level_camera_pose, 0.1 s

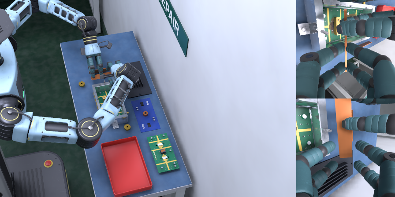R -107 1443 1348, -34 69 64, -18 -71 68, 29, tips 18 -23 131, 19 23 131, -19 21 131, -19 -21 131. L -176 1437 1336, 20 71 -68, 22 -71 -67, 0, tips 19 7 130, 19 -7 131, -19 -6 131, -19 7 130. Base. Camera 2349, 2 77 64, 100 -3 0
R473861587466569564482429568029t500500500i500500500m500500500r500500500 L456859584520571432522429433000t500500500i500500500m500500500r500500500 B500500500

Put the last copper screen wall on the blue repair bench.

R474859585466569564482429568030m500501501r500499500 L456859584520571432522429433001t500487493i500522487m500521488r500478488
